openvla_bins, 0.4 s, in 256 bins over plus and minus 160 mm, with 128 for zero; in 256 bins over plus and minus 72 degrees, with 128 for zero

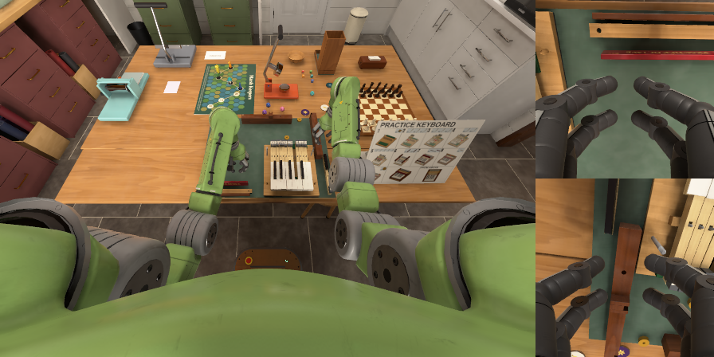R 258 -184 821, 0 44 90, -99 15 -7, 36, tips 18 -25 147, 18 26 147, -18 26 147, -18 -26 147. L -127 -50 739, -1 45 90, -100 -1 0, 14, tips 19 15 147, 18 -15 147, -18 -15 146, -18 15 146. Base. Head 0 63. Camera 1566, 0 -45 -89

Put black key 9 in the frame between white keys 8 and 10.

132 137 120 128 102 76 42 128 132 128 128 125 128 128 124 128 128 131 128 128 128 128 128 128 128 28 128 128 128 128 128 128 128 128 128 128 128 128 128 128 128 128 128
